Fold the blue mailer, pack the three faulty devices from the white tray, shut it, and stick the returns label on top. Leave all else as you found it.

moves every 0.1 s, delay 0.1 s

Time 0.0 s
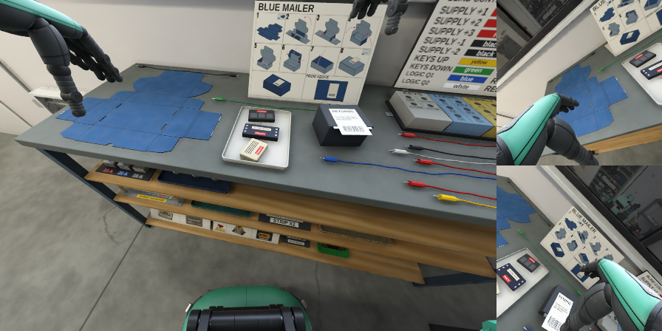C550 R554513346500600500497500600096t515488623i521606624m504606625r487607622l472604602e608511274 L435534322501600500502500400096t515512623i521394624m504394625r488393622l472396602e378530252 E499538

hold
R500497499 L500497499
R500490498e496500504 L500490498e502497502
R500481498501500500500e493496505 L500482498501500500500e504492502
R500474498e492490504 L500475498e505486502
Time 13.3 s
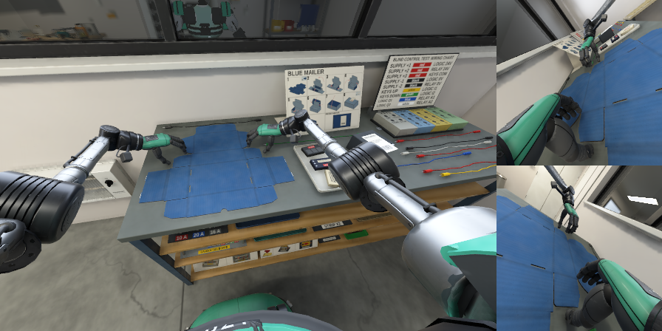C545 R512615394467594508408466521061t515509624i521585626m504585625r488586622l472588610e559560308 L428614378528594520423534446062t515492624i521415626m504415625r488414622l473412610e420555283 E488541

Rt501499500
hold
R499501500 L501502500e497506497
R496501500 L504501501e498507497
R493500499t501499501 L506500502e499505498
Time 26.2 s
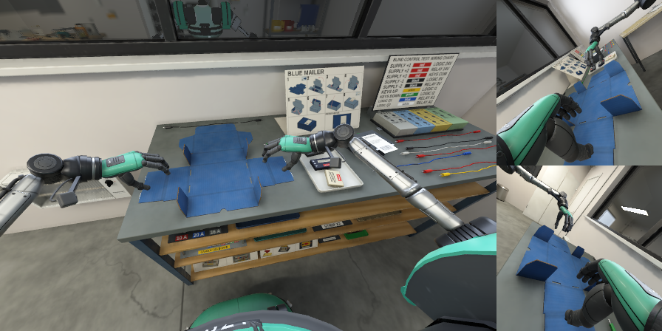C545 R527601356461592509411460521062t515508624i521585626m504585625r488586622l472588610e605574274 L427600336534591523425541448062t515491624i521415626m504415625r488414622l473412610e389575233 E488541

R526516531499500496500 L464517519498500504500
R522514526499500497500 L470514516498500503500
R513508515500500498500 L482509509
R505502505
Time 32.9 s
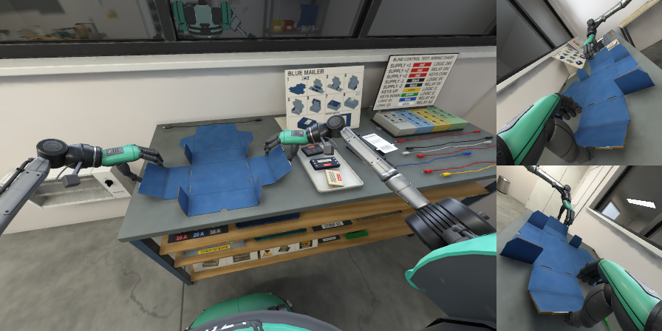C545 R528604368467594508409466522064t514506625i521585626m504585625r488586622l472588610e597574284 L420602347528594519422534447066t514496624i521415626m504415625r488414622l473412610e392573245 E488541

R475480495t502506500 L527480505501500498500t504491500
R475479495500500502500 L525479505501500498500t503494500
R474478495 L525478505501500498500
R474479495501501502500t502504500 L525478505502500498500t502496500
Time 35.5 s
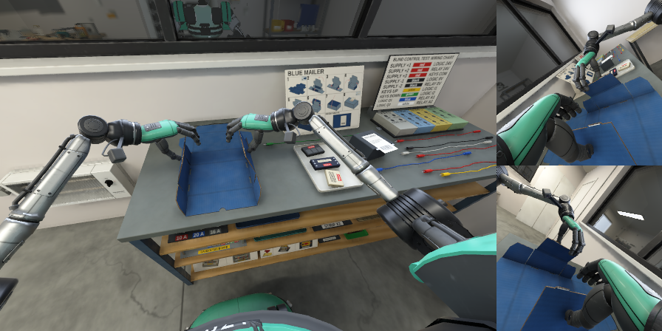C545 R496584362457590510413455521063t515508624i521585626m504585625r488586622l472588610e587575290 L452583353537590525426544450062t515492624i521415626m504415625r488414622l473412610e398575253 E488541

R531490506498500493500 L469491495496500506500t500499500
R530486506498500492500t500502500 L469487496495500507500e487481502
R527485506498500492500t500501500 L472485496495500507500
R517489504498500495500 L482489497
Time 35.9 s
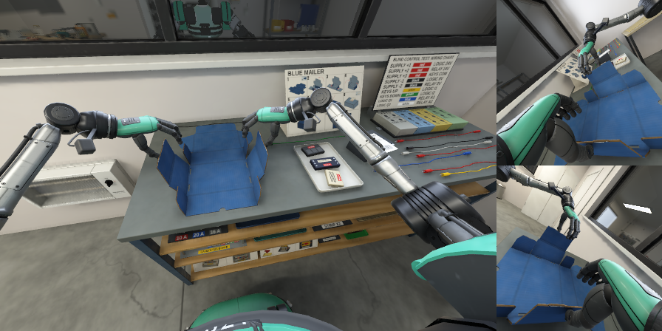C545 R509580364465593508409464522062t515508624i521585626m504585625r488586622l472588610e592569291 L438579350530593520423536448063t515493624i521415626m504415625r488414622l473412610e393569252 E488541

R506496501499500498500 L494495499498500502500
hold
L501500500500500500500
hold
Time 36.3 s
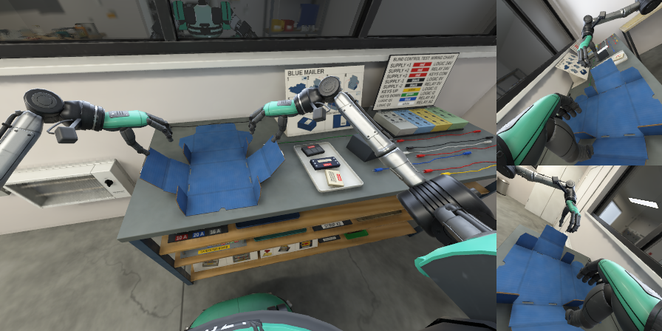C545 R514578365470595507408469523062t515508624i521585626m504585625r488586622l472588610e593567292 L434576350526595517421531446062t515492624i521415626m504415625r488414622l473412610e391566253 E488541

hold
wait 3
R500499499
hold
hold
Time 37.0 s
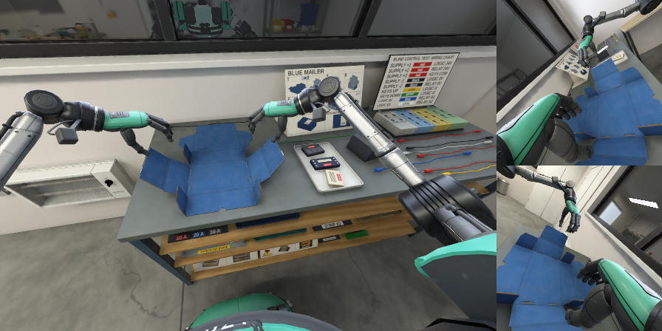C545 R514578365470595507408469522062t515508624i521585626m504585625r488586622l472588610e593567292 L434577350526595517422531446062t515492624i521415626m504415625r488414622l473412610e391566253 E488541

hold
R491504493497505496500t500495500i500505499m500505500r500505500l500505498 L504502493504501504500t500494500i500505500m500506500r500506500l500504500
R482508486494511492500t500489500i500511499m500511500r500511500l500510496e502495501 L508505487507502507500t500488500i500511500m500511500r500511500l500509500
R477510482493514490500t500484500i500515500m500516500r500515500l500512495 L509507483509503509500t500488500i500511500m500512500r500512500l499510499
R477509482493514490500t501484499i500515499m500516500r500515500l500512494 L509508482509504510500t500489500i500511500m500507500r500510500l499509499
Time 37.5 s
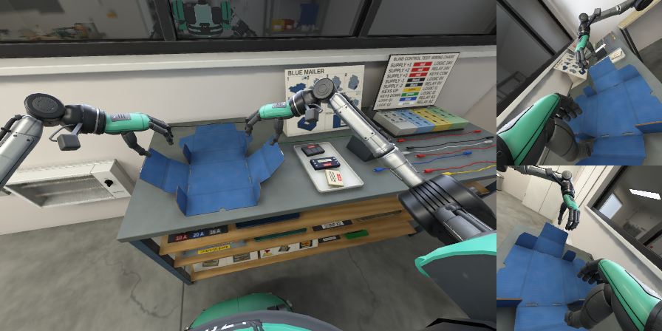C545 R510580362476597505408475530072t515504624i521591625m504590625r488592622l472593608e593566292 L435578347521595522419530449051t515487624i521420626m504421625r488420622l473418610e390567249 E488541

R476511481492514490500 L510509482509504510500t500497500i500506500m500505500r500505500l500503500
R476511482492514491500l500503498 L510508483509503510500t500498500i500504500m500503500r500503500l500504500
R477511482492514491500t500499500l500501500 L510508483510503509500m500501500
R477510482492514490500 L510508482510503509500t501493499i500505499m500502500
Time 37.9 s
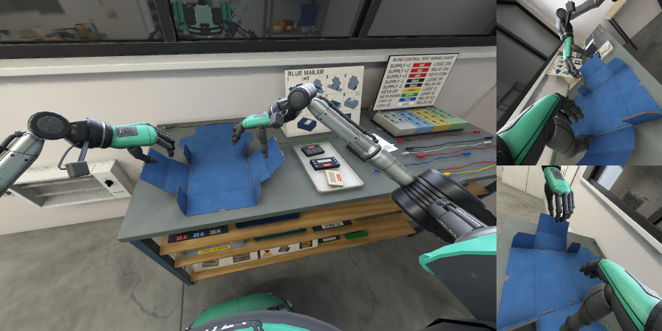C545 R501585354490599497414493550096t515488623i521605624m504606625r487606622l472604602e590566295 L439582341509594534413524456033t515478624i521430626m504429625r488429622l472426609e387568241 E488541

R477510482492514490500 L510509482509504510500t500499500i500501500m500501500
R476511482492513490500 L510508483509504510500t500499500i500499500
R477511482492513490500 L510509483509503509500
R477511482492514490500 L510509482509503509500
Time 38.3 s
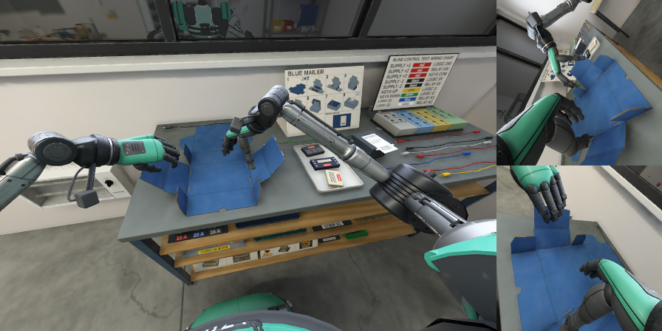C545 R492589346502599486426511566096t515488623i521605624m504606625r487607622l472604602e580566300 L442585334498589547408517464029t515475624i521432625m504431625r488430622l472428609e384567233 E488541

R477511482492514490500 L510509482509503510500
R477511482492514490500 L510508483509503510500
R477512483492513490500 L510509483509504509500
R478513483493513490500 L509511483509504509500
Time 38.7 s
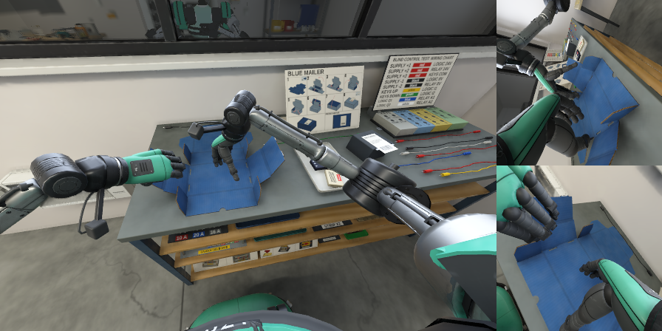C545 R483594338512595473443530577096t515488623i521605624m504606625r487607622l472604602e567567304 L446589327488580558405508469029t515475624i521431625m504431625r488430622l472428609e382565226 E488541

R481519485494511492500 L508518485508503508500
R486526488495508494500 L506527488506502506500
R493530494497505496500 L504533493503501503500
R498529498 L502532498
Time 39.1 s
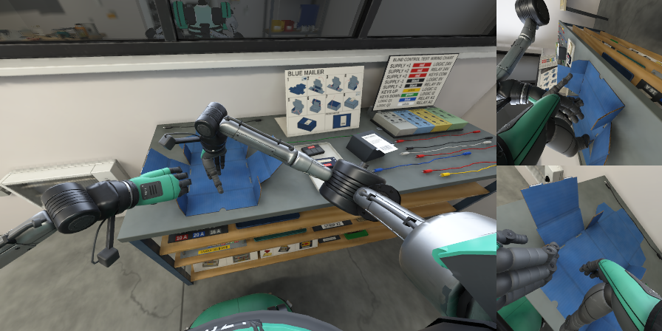C545 R475602332518590461460543581096t515488623i521605624m504606625r487607622l472604602e555568304 L449596321482572567404501473029t515475624i521431625m504431625r488430622l472428609e381565220 E488541

R500522500 L501522500
R500516500 L500512500
R500512500 L500506500
R501512499 L500504500
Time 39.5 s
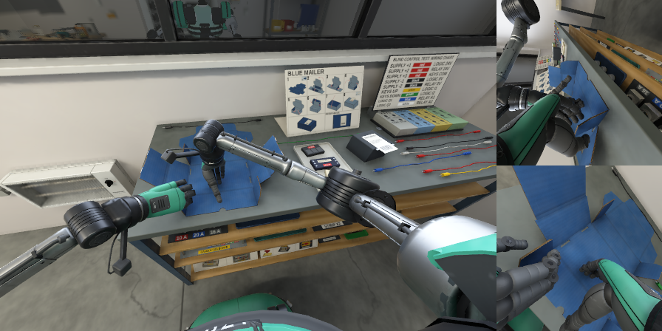C545 R474611331519590460463544582096t515488623i521605624m504605625r487607622l472604602e554571302 L449606321481571568404500473029t515475624i521431625m504431625r488430622l472428609e383569217 E488541

R502511498
R502511498i500501500m501505501
Rm501506501
Ri500502499m501507500
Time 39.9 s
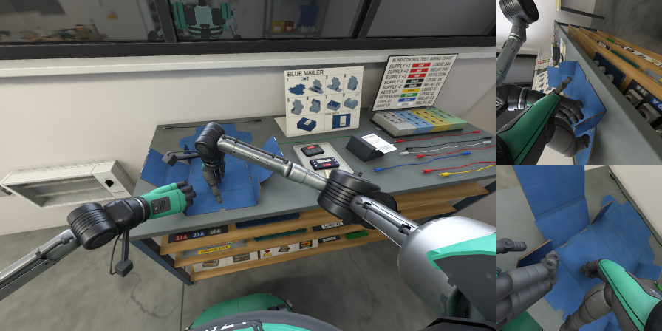C545 R474612332517591463462541583096t515488623i521604625m504602625r487607622l472604602e555572303 L449607321481571568404500473029t515475624i521431625m504431625r488430622l472428609e383569218 E488541

Ri500503499m501509501
Ri500503499
Rm501511500
Rm501512500 L499500502
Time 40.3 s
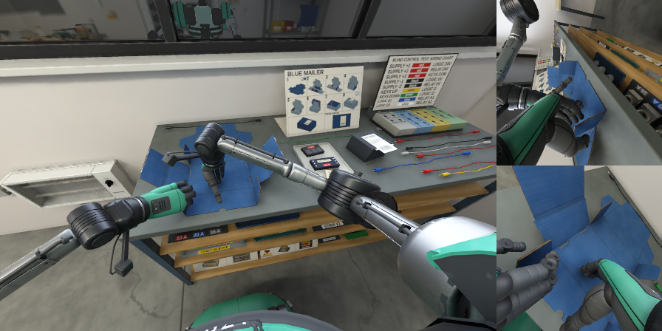C545 R474612333517592464462540583096t515488623i521606624m504601625r487607622l472604602e555572302 L449607321481571568404500473029t515475624i521431625m504431625r488430622l472428609e383569218 E488541

Ri500499500m501513499
Ri500499500m501514499
Rm501515499
Rm501516499
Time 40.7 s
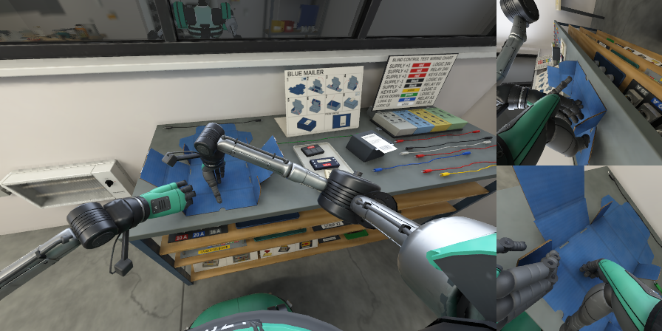C545 R474612332518592464462540583096t515488623i521606624m504602625r487607622l472604602e555572303 L449607321481571568404500473029t515475624i521431625m504431625r488430622l472428609e383569218 E488541

Rm501517499 Lt500494501i501504501m499504501
Rm501517498 Lt502484496i501508498m500508497
Rm501518497 Lt502482495i501508498m500508497
Rm501519497 Lt503482494i500508498m501508497
Lt502485494i500508497m500507496
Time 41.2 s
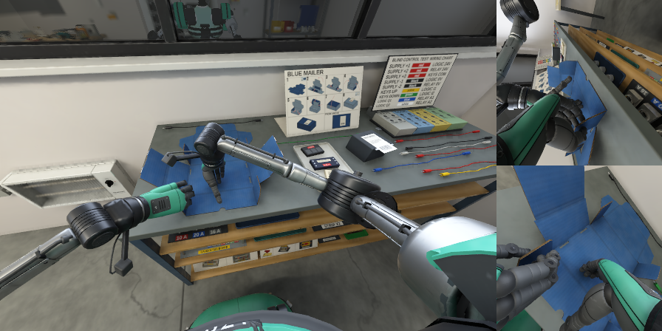C545 R474612332518592464462540583096t515488623i521606624m504603626r487607622l472604602e555572303 L449607321481571568404500473005t517459621i522439624m504439623r488430622l472428609e383569218 E488541

Rm501520496 Lt502487494i499508497m500507496
Rm501521496 Lt502484492m500507496
Lt502483490i499508497
Rm501522495
